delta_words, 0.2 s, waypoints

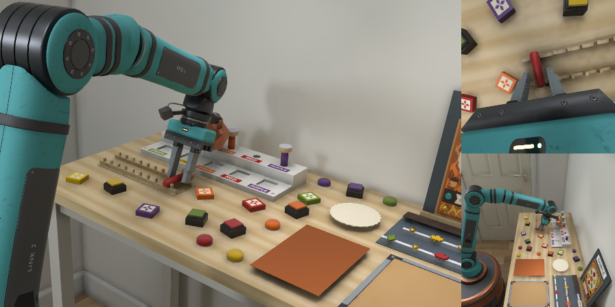R -90 551 1230, -23 93 -29, -79 0 61, 34. Base. Camera 1380, 2 37 93, 100 -5 0

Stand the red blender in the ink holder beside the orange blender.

R left 1 close 26 B500500500
